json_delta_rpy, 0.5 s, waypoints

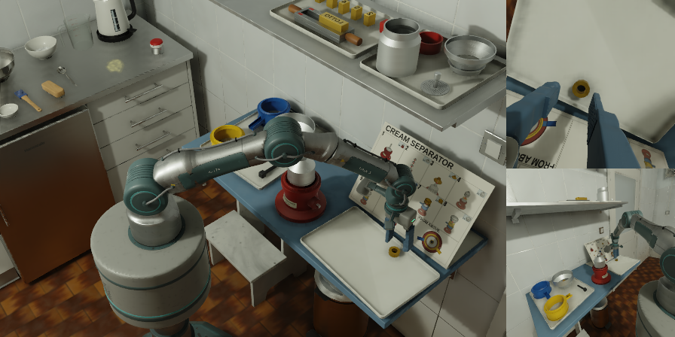R 688 -309 60, 1 0 -100, -33 94 0, 50. Base. Camera -201 -1200 1449, 32 67 -67, 89 -46 -4

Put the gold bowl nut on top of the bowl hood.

{"arm": {"position": {"x": -1.3, "y": -3.0, "z": -43.7}, "rotation": {"roll": -0.4, "pitch": 0.2, "yaw": 0.2}}, "base": {"forward": 0.2, "left": -0.1, "turn_left": 0.0}}
